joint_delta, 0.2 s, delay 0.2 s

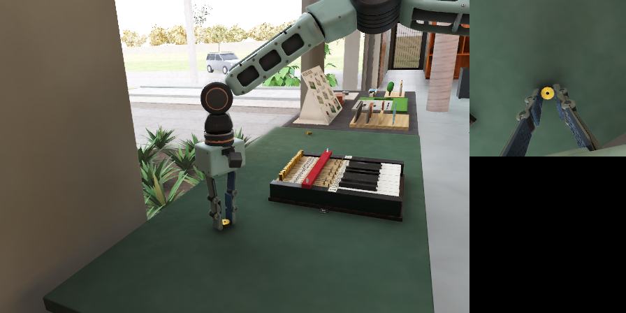R joints 8 75 37 59 -43 58 -126, 669 101 13, 1 0 -100, 42 91 0, 24. Torso joints 446. Base. Camera 319 727 405, 42 -85 -32, -90 -43 -5

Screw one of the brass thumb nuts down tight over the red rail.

R569394508650510474519476 B500500500
